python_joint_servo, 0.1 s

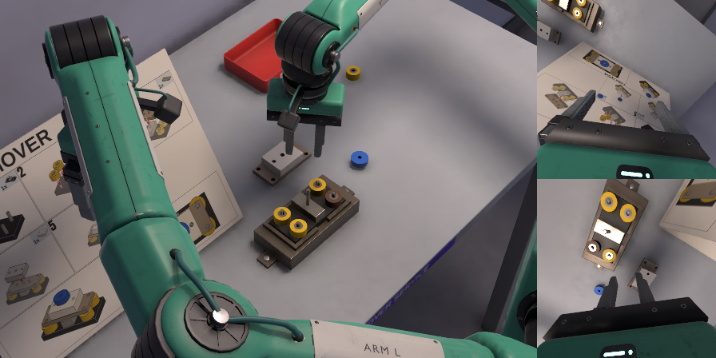R joints 105 34 -99 112 -79 84 -31, 513 -102 95, 1 1 -100, 95 30 1, 34. L joints 117 30 -102 77 -67 97 -134, 661 181 251, 0 0 -100, 0 100 0, 110. Torso joints 540. Camera 172 745 1073, 28 -59 -76, -91 -42 -1
right.servo_j([1.830, 0.594, -1.729, 1.955, -1.385, 1.471, -0.539])
right.gripper.move(0.034)
left.servo_j([2.049, 0.522, -1.788, 1.349, -1.178, 1.690, -2.336])
left.gripper.move(0.110)
torso.move(0.540)

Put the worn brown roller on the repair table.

right.servo_j([1.842, 0.563, -1.671, 2.012, -1.355, 1.512, -0.835])
left.servo_j([2.049, 0.521, -1.788, 1.348, -1.178, 1.690, -2.337])
